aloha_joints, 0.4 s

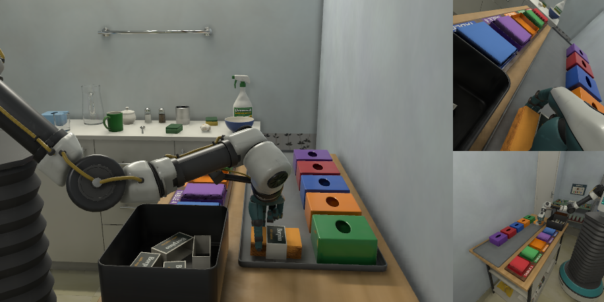R joints 32 25 69 53 -82 -58, 545 -349 39, 0 0 -100, 64 77 0, 74, tips 15 0 124, 24 88 125, 7 89 125, -10 40 62, -21 39 56. Torso joints 399. Base. Camera -16 -1022 486, 55 79 -28, 82 -58 -1
[0.563, 0.443, 1.196, 0.931, -1.440, -1.019, 0.77, 0.015, 0.000, 0.124, 0.024, 0.088, 0.125, 0.007, 0.089, 0.125, -0.010, 0.040, 0.062, -0.021, 0.039, 0.056, 0.399, 0.000, 0.000, 0.000]

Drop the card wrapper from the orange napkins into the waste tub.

[0.581, 0.497, 1.385, 0.971, -1.577, -0.866, 0.61, 0.015, 0.013, 0.125, 0.024, 0.082, 0.125, 0.006, 0.083, 0.125, -0.009, 0.040, 0.058, -0.020, 0.040, 0.052, 0.399, 0.000, 0.000, 0.000]
